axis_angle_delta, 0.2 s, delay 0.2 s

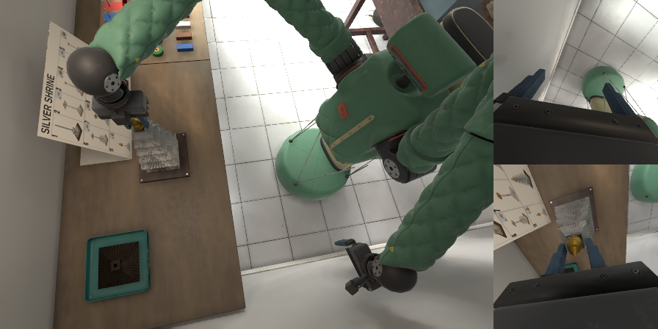R 899 -143 294, 0 0 -100, -96 26 0, 37. L 439 456 130, 0 0 -100, 0 -100 0, 110. Base. Camera 772 230 880, -19 -25 -95, -92 38 9

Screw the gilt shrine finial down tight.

right position: 0.0 -0.1 -0.1; rotation: 0.00 0.00 1.00 49.8
left position: 0.0 0.0 0.0
base: 0.0 0.0 0.0
